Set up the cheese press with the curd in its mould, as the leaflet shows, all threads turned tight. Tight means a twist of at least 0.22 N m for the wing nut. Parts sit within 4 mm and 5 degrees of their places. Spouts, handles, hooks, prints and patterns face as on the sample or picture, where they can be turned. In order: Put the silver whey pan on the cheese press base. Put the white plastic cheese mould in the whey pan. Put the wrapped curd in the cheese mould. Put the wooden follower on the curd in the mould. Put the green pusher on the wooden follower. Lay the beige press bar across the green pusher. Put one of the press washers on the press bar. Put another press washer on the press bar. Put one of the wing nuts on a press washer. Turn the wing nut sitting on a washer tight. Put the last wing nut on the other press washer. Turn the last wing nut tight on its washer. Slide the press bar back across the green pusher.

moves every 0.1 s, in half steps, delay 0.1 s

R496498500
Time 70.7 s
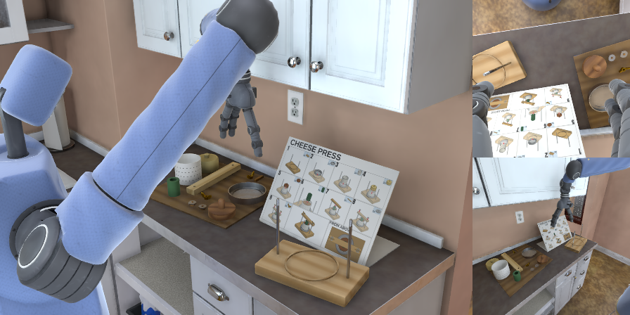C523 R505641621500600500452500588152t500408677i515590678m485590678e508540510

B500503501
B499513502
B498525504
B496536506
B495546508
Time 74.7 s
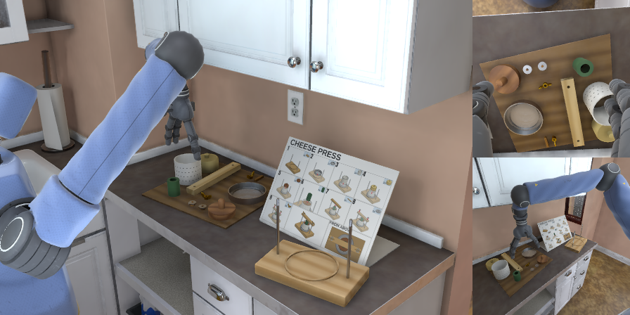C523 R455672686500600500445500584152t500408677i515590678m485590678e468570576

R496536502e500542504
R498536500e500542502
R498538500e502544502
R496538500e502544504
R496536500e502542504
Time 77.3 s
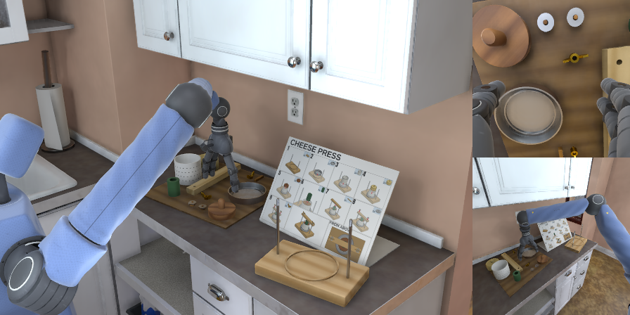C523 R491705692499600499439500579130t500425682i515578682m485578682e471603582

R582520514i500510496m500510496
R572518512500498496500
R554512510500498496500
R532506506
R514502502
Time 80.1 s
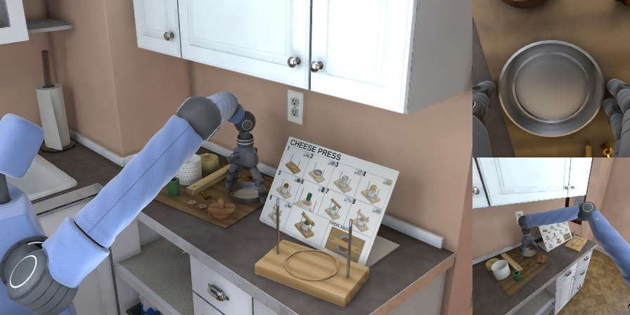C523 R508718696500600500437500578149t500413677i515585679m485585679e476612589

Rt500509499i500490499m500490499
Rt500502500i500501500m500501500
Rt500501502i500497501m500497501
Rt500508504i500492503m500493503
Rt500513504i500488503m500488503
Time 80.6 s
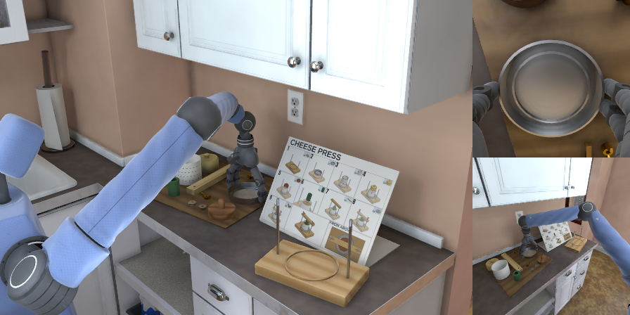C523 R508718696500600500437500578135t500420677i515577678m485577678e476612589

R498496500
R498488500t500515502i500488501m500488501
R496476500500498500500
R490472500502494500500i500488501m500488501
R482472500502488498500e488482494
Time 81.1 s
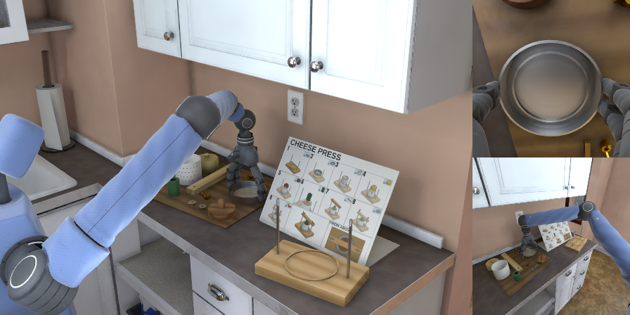C523 R508715696500600500436500577132t500421678i515575679m485575679e475610588

R464464494504484494500
R442448486506484490500
R430440468508484490500
R428438450508482490500e494446420
R436444432508484490500e497448408
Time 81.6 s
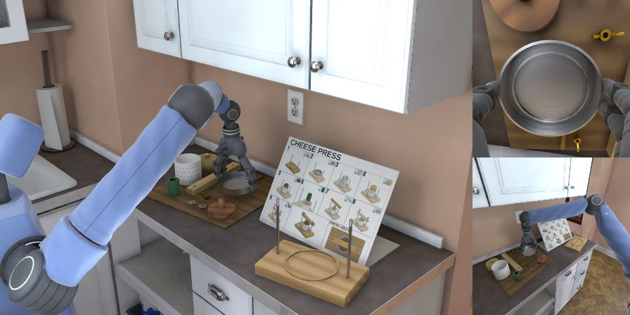C523 R495703691508600506425502566132t500421678i515575679m485575679e471597572

R446454418506486492500e501458402
R463464406502488494500e507470400
R477472398500488496500e509476398
R487478396500488500500e511482396
R495484394498490500500e513490398
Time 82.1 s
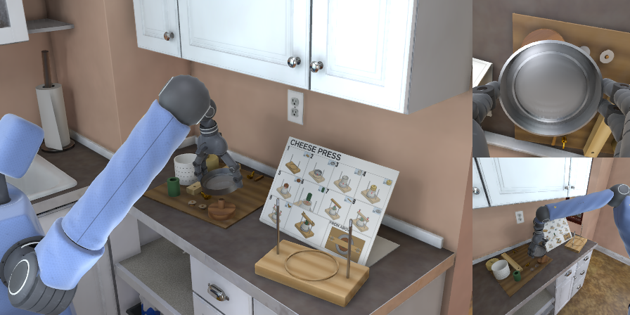C523 R485693666514598512417505556132t500421678i515575679m485575679e472587542

R503490392496492500500e513496400
R507492392496490502500e511502400
R511494394496490502500e509506400
R515496394496492502500e507510402
R517498394494492502500e511518404
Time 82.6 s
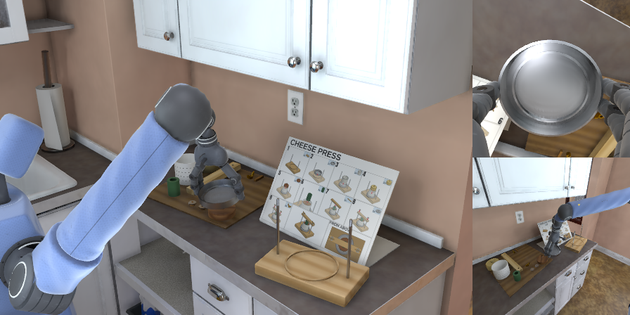C523 R486691636513598512412506548132t500421678i515575679m485575679e473587513

R521500394494492502500e529540406
R525502394494492502500e529546404
R529502396494492502500e513536408
R529502398494492502500e500530412
R533504400494492504500e498530414
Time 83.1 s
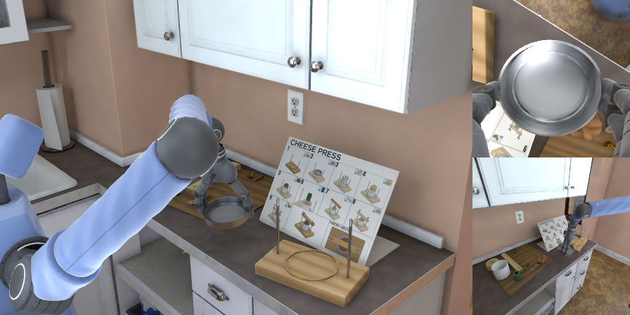C523 R493692607511599510409506540132t500421678i515575679m485575679e477597485

R539504400494492504500e496532418
R543506400494492502500e496534424
R549508402492492502500e496536430
R555508408492490504500e496534442
R564508418492490504500e500530454
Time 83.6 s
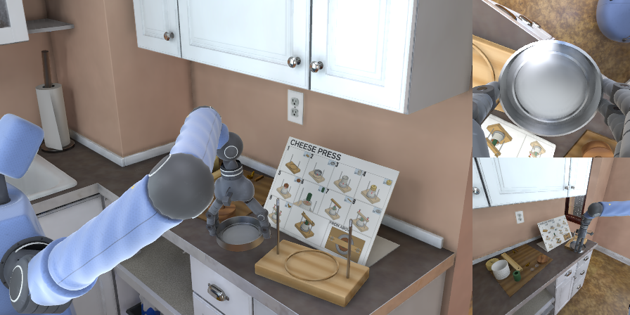C523 R505694579507599507405505531132t500421678i515575679m485575679e475606464

R574508428492490504500e506526470
R586512444492490504500e508514494
R594514465494490502500e508494520
R600514491494490502500e518486546
R602516511494490502500e530490566
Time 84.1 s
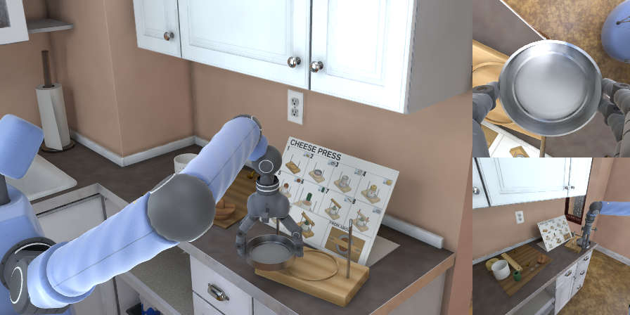C523 R528698564502600503402501521132t500421678i515575679m485575679e477608465

R596520527494490500500e536496576
R582520532496490500500e536500574
R558522528498492500500e530506556
R534522520500494498500
R514510510500496496500
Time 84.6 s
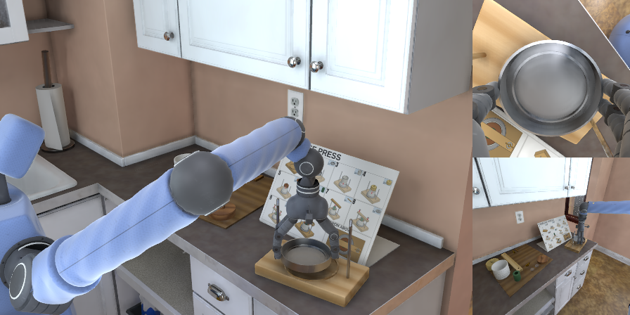C523 R549705570499600500401499512132t500421678i515575679m485575679e485608481

R502500504
hold
hold
hold
hold
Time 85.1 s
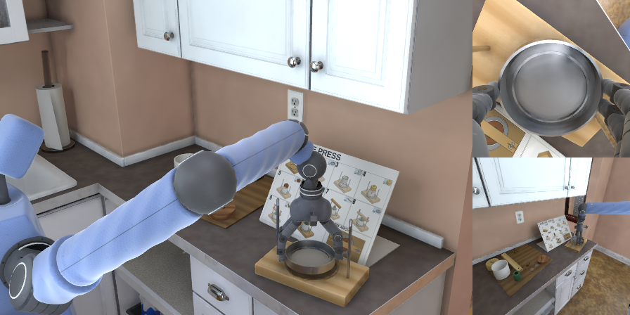C523 R550706571500600500401500510132t500421678i515575679m485575679e485608482

R498494500
hold
hold
R498496502
hold
hold
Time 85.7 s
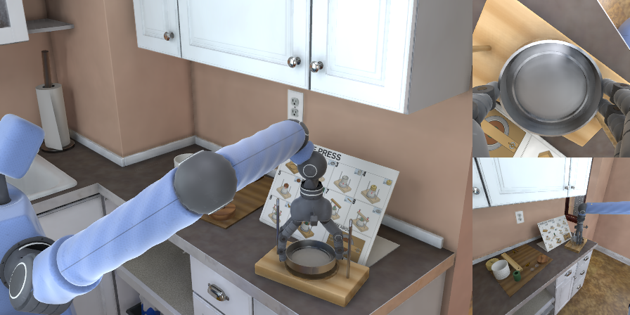C523 R551706571500600500401500510132t500421678i515575679m485575679e485608482

R500502500
R504510502
R504512502
R500510502
R496508500
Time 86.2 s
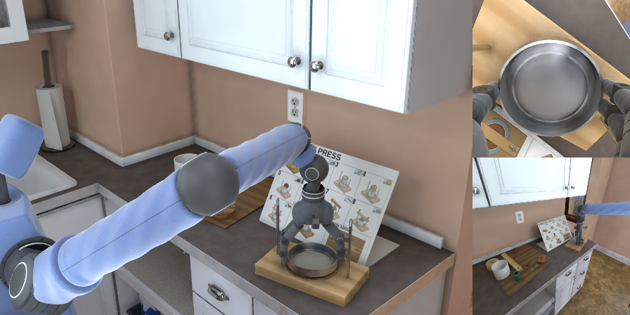C523 R552709572500600500401500510132t500421678i515575679m485575679e487609482

R496506500
R496502500
hold
R498496500
hold
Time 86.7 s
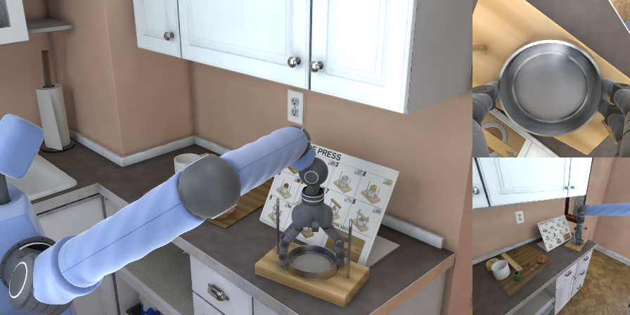C523 R552711572501600500401500510132t500421678i515575679m485575679e487610482

R498498502t500511502i500491502m500491502
Rt500504501i500497501m500497501
Rt500499500i500501500m500501500
R496496500t500498500i500502500m500502500
Rt500497500i500503500m500503500
Rt500496500i500504500m500504500
Rt500495500i500506500m500506500
Rt500498500
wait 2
R498494500
R498484500
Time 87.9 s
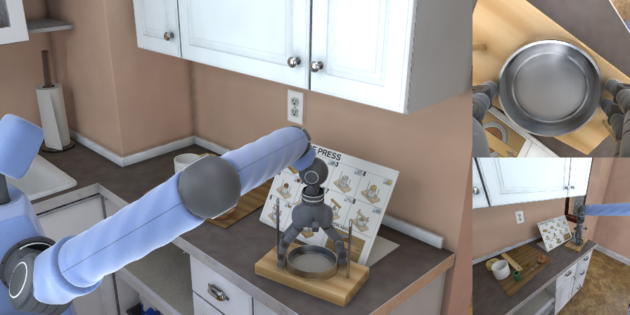C523 R552711572500600500401500510147t500414677i515584678m485584678e487610482

R498474500
R496468502
R496470502e494486510
R496480502
hold
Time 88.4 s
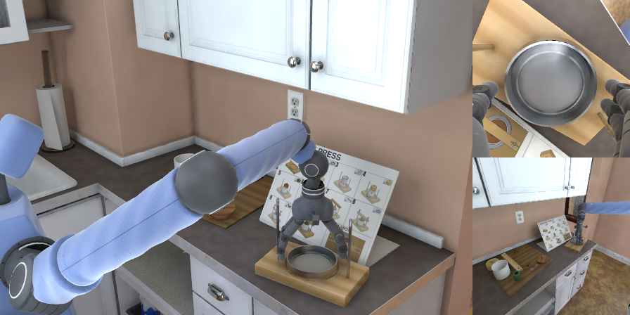C523 R552704572500600500401500510148t500414677i515584678m485584678e485607483

hold
R488486502502496500500t500504500i500497500m500497500
R474472506506492500500t500511500i500489500m500489500
R452460518512486500500t500511499
R436454532514482500500t500508499i500490499m500490499
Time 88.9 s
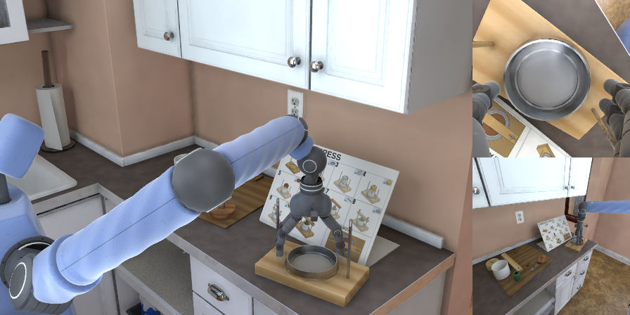C523 R548701573500600504400500506133t500422677i515577679m485577679e483607478

R426456548514484500500t500505499i500497499m500497499e486498474
R422462562512486500500t500498501i500501500m500501500e490496490
R424470576510488502500t500500501i500496501m500496501e498496508
R430480582508492502500t500499500i500498500m500498500e506494524
R434486586506494502500t500504500i500497500m500497500e510492538
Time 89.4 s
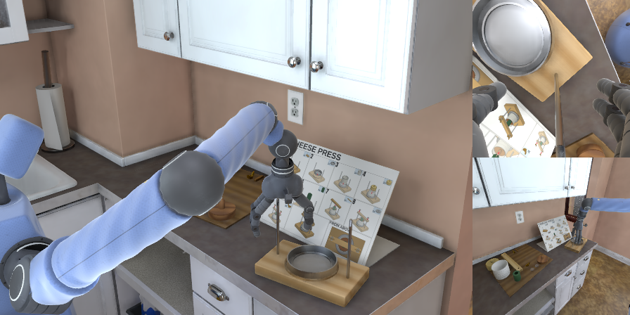C523 R528691589500599514400501492122t500426677i515570679m485570679e480604478

R436490588t500512501i500492501m500492501e512490546
R437494592t500503500i500499500m500499500e512490556
R439496594502498500500t500498499i500502499m500502499e512492562
R441498596i500505499m500505499e512492566
R441498598e512490570
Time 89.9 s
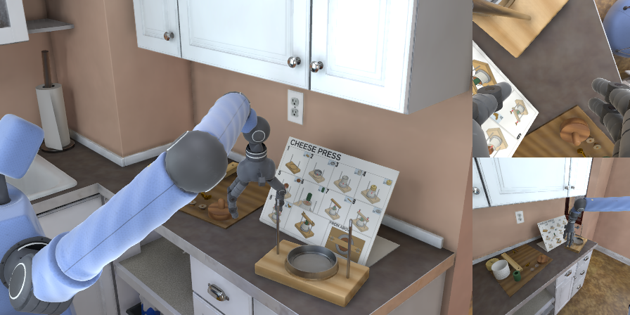C523 R512690614499599516401501489115t500430677i515568678m485568678e482599495

R443498596502500502500e510492574
R445500596e508494574
R447500596e506496578
R447500598e504498582
R447500598e502498584
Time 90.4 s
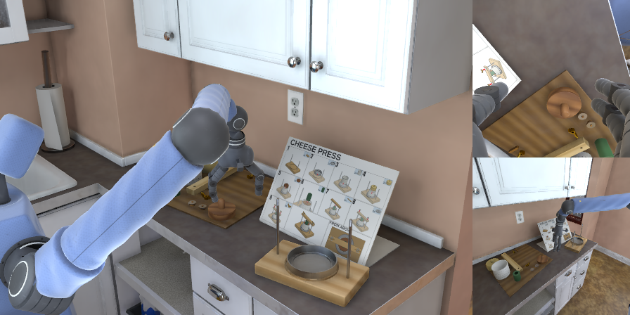C523 R497690641499599516401500489119t500428677i515570678m485570678e482595519

R447500598e498500584
R449498596504498500500e496502584
R449500598e492504586
R449498598e488504588
R449500598e485506590
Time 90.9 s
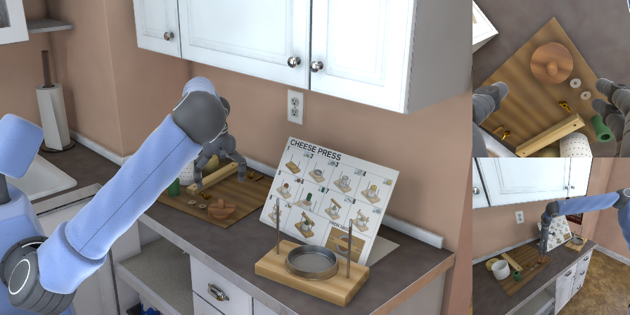C523 R483691669498599517401500489119t500428677i515570678m485570678e479594545

R451500598e483508590
R451498598504498500500e479510590
R451500596e476512588
R451500596e471514590
R451498598502498500500e467516590
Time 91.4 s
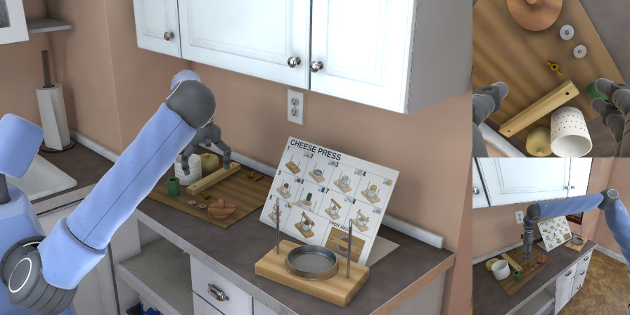C523 R470691696498598518401500488119t500428677i515570678m485570678e471596571

R451500598e463518590
R451502598504498498500e462520588
R451500596e458522586
R455500592504498500500e456524582
R460504584504498500500
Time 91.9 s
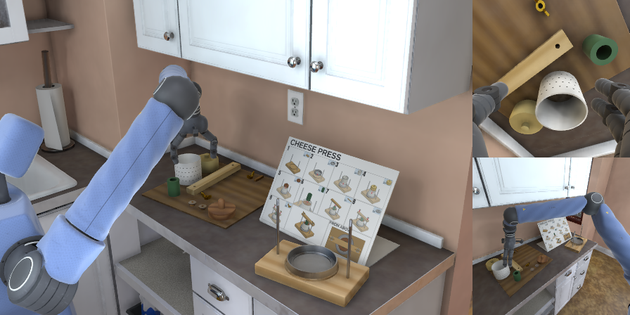C523 R458692723497598519401500486119t500428677i515570678m485570678e458600596

R470504564504498500500
R478504542
R490500518
hold
hold
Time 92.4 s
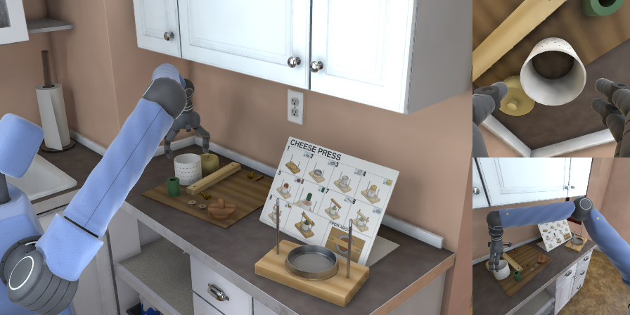C523 R452693736497598520401500485119t500428677i515570678m485570678e453603604

R498498498
hold
hold
hold
R498500498
hold
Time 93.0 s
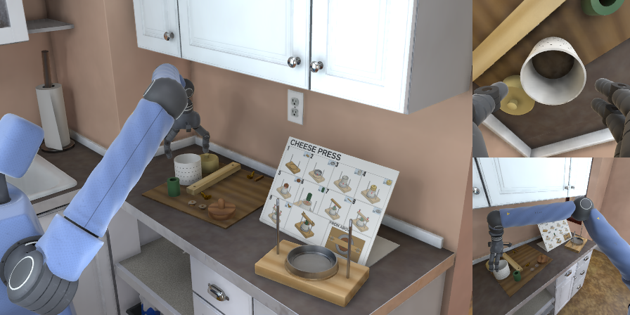C523 R452693736497598521401500485119t500428677i515570678m485570678e453604604

hold
hold
R496508498
R496522496
R496530496
R498530496
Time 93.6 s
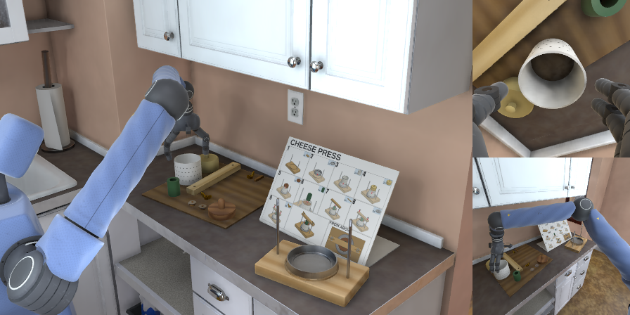C523 R452697736497598521401500485119t500428677i515570678m485570678e456605604

R496528496
R496526498
R496524498
R498522500
R498512500
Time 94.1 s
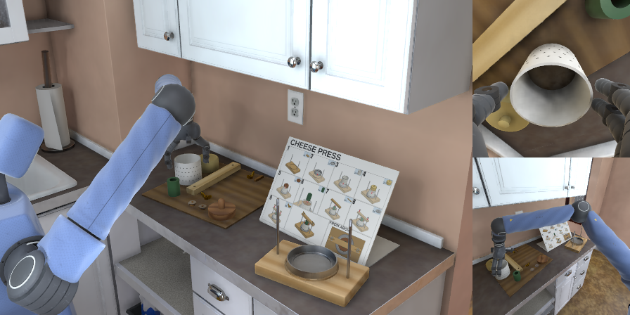C523 R452705735497598520401500485119t500428677i515570678m485570678e459609605

hold
hold
hold
hold
Rt500511500i500491500m500491500
Rt500514500i500488500m500488500
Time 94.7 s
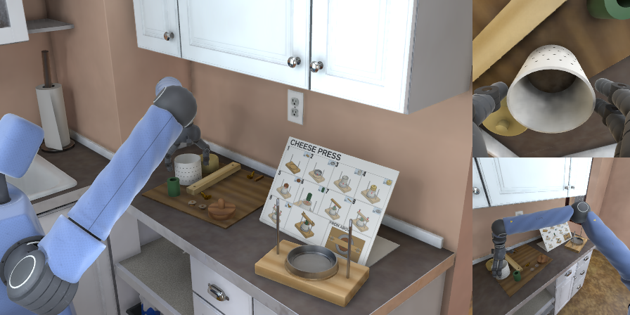C523 R452706735497598521401500485115t500431677i515568678m485568678e459609605

Ri500488500m500488500
Ri500489500m500490500
Rt500497500i500498500m500498500
Rt500505501i500494501m500493501
Rt500514500i500490500m500489500
R498498500500498500500t500516500
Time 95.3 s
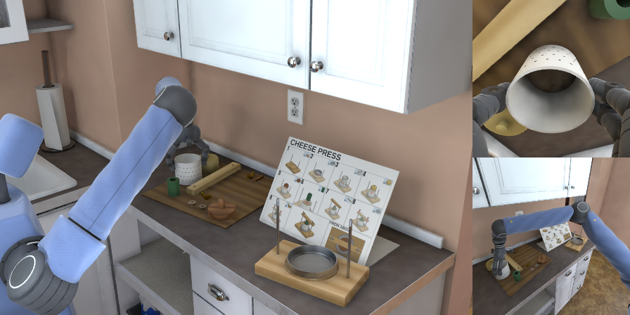C523 R452706735497598521401500485098t500438677i515558678m485558678e459609605

R498490500t500520499i500485499m500484499
R498474498i500484499m500483499
R502462490t500520499
R510456476e498476476
R520456454
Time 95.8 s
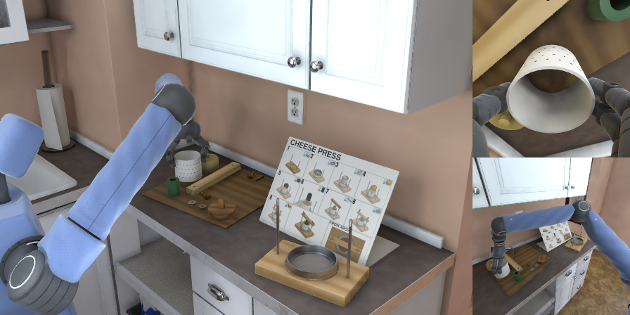C523 R452701734497598521401500484096t500439677i515557678m485558678e458605601

R530454432
R536460416
R539466408
R537472406e536476412
R535476404e535478410
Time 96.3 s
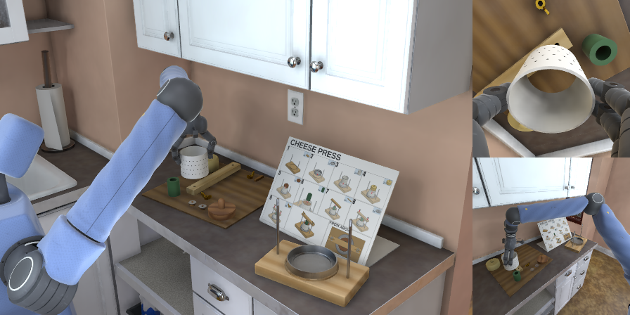C523 R462690713497598521401500484096t500439677i515557678m485558678e468597578

R533478402e535484410
R531484402e533488410
R529486402e529492410
R527486402e527494408
R523490400e523496408
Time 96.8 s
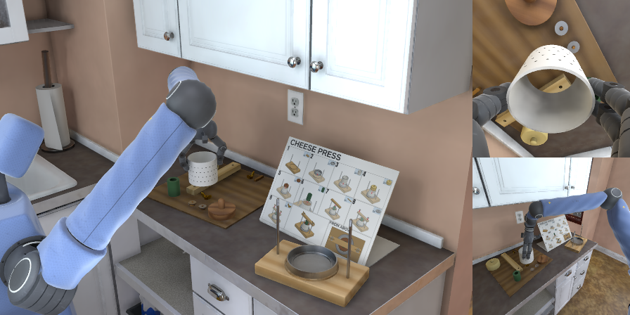C523 R471686685497598522401500484096t500439677i515557678m485558678e476593551

R523490398e521498404
R523492400e519502406
R523494398e517504404
R521496398e513508404
R519496398e511510404
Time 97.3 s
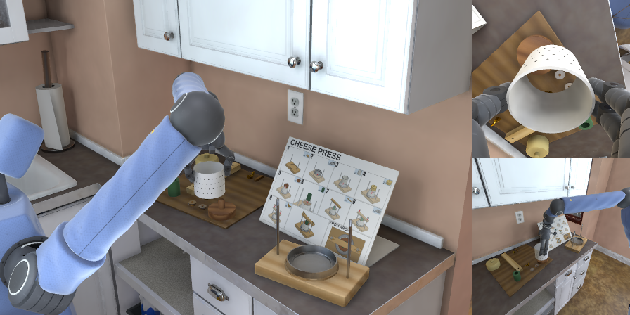C523 R478684656497598522401500484096t500439677i515557678m485558678e481594522

R519496400e507512404
R521498400e505516404
R523498398e501518404
R523498400e499520404
R523498400e497524406
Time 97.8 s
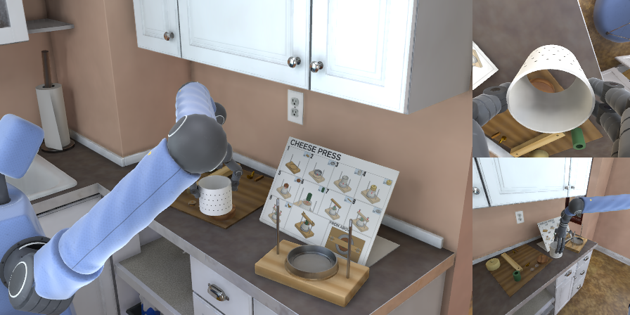C523 R484684627497598522401500484096t500439677i515557678m485558678e481598494

R525500400e495528408
R529500402e493530410
R533500402e490532412
R537500402e488532418
R541500406e488534422
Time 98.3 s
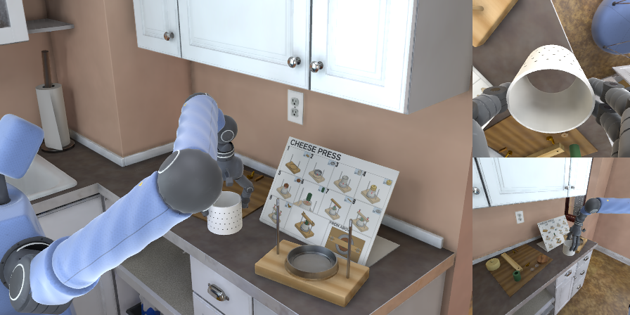C523 R493685599497598522401500484096t500439677i515557678m485558678e478607468

R549500410e488536430
R556502416e490534442
R566500424e494528456
R578498436e498522470
R590498451e504514490
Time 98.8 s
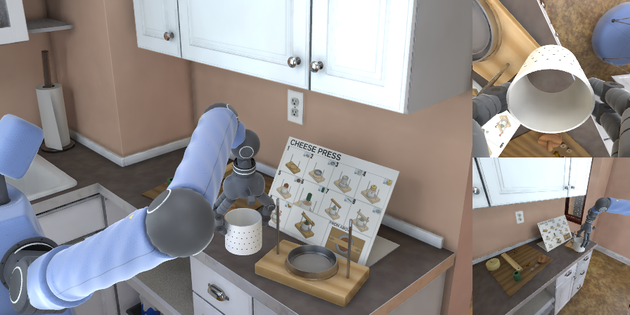C523 R509686575496598522401500484096t500439677i515557678m485558678e476616453

R596500465e510504508
R602500479e514496524
R604500493e520492540
R602500505e524490550
R594502513e526488556
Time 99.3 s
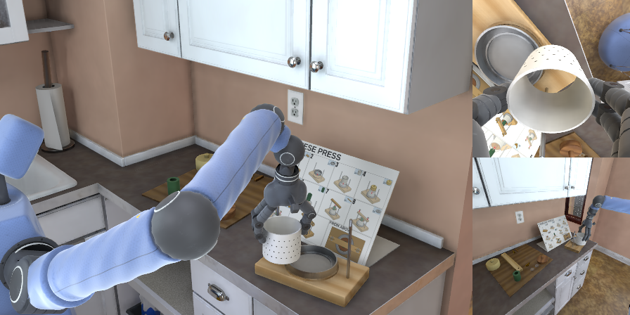C523 R536687568495598521401499484096t500439677i515557678m485558678e480615460

R576506514e524494548
R552510514
R528508510
R510500506
R500496502
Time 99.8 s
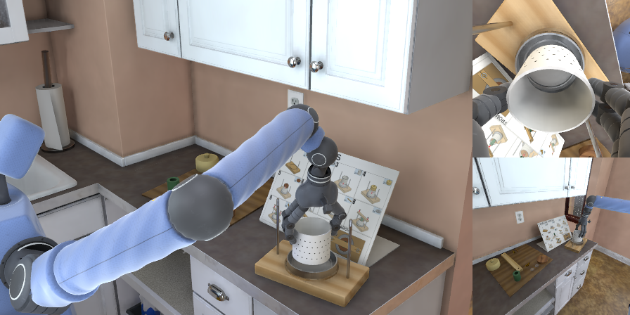C523 R552690571496598521401499484096t500439677i515557678m485558678e484614468

hold
hold
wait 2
R498496502
hold
R496496502
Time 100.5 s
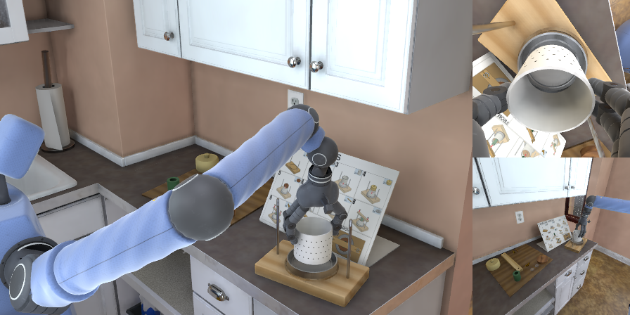C523 R552689571497598521401500484096t500439677i515557678m485558678e484614468

hold
hold
R496510500
R496524500
R496528498
R496522500
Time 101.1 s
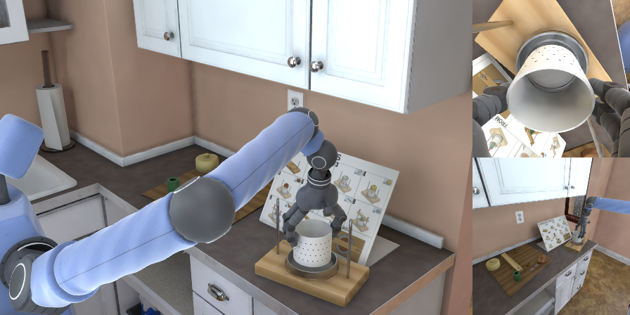C523 R552693571497598521401500484096t500439677i515557678m485558678e485616467

R494516500
R494512500
R496506500
hold
hold
